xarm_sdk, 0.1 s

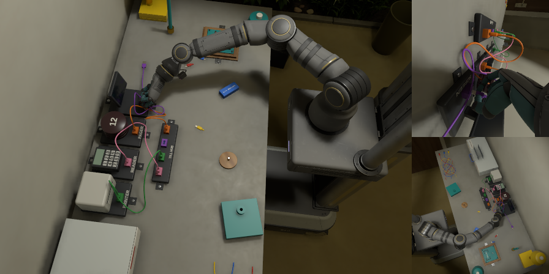R 695 12 44, 78 4 -63, -2 100 3, 1, tips 14 29 91, 18 48 93, 5 38 52. Base. Camera 437 622 1047, 2 -44 -90, -99 -12 4
arm.set_servo_cartesian([695.4, 11.7, 43.7, 177.5, 51.0, 179.5])
arm.set_gripper_position(10)
arm.move_thumb(13.7, 29.2, 90.7)
arm.move_index(17.9, 47.6, 93.0)
arm.move_middle(5.3, 38.0, 52.3)
base.move(0.0, 0.0, 0.0)

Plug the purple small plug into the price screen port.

arm.set_servo_cartesian([696.6, 11.5, 43.1, 188.5, 45.2, 187.7])
arm.set_gripper_position(0)
arm.move_thumb(15.7, 40.0, 85.2)
arm.move_index(17.2, 36.6, 86.4)
arm.move_middle(5.3, 38.2, 52.7)
base.move(0.0, 0.1, 0.0)
